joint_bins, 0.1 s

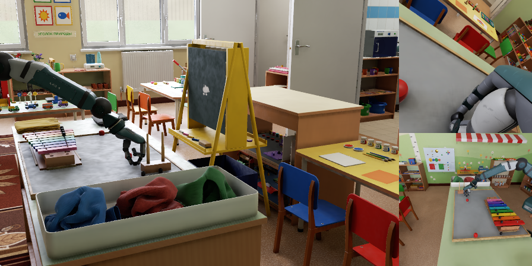R joints -45 53 67 22 -1, 578 525 27, 0 0 -100, 70 71 -1, 3, tips 15 33 124, 16 57 126, 7 44 71. Torso joints 471. Base. Camera 1766 -511 534, -62 74 -25, 76 64 0

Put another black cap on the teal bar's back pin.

128 128 128 128 128 0 128 128 128 128 128 128 128 128 127 128 128 128 128
